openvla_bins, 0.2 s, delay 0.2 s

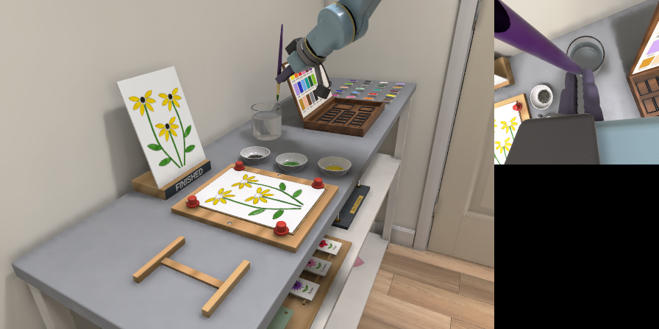R 84 -209 853, -55 38 75, 65 -37 66, 7. Camera 355, -5 -90 -44

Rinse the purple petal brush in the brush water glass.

128 128 128 128 128 128 0
